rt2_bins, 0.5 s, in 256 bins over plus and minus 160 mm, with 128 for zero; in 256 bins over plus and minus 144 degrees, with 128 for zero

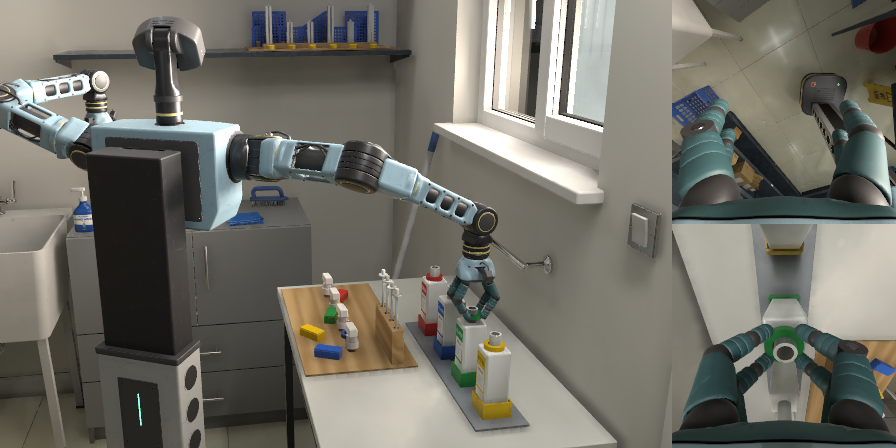R 125 -710 184, 0 0 -100, -48 88 0, 22, tips 19 -19 130, 19 19 130, -19 20 130, -19 -20 130. L 341 409 436, 0 0 -100, 0 -100 0, 112, tips 19 66 131, 19 -66 131, -19 -66 131, -19 66 131. Base. Camera -1424 -888 840, 91 30 -28, 31 -95 0

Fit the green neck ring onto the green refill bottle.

0 128 128 122 128 128 128 236 129 121 131 127 141 134 128 142 135 127 113 135 128 128 128 128 128 128 0 128 128 128 128 128 128 128 128 128 128 128 128 128 128 128
